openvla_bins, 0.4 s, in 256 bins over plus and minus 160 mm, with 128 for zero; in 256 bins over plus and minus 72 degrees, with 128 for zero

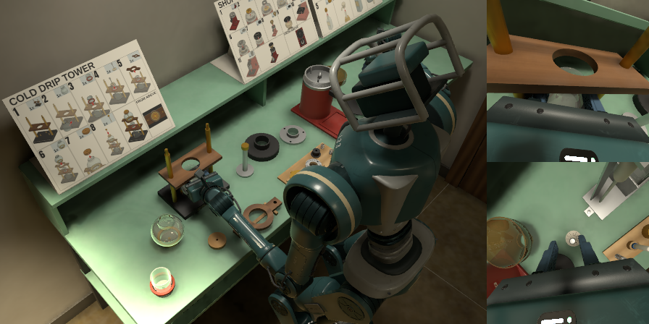R 517 -383 1883, -10 34 93, 97 -18 17, 40. L -171 38 1530, -51 -42 75, 85 -39 36, 51. Base. Camera 1244, 0 -68 -74

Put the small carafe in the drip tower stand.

128 128 128 128 128 128 93 129 128 128 128 128 128 159 128 128 128
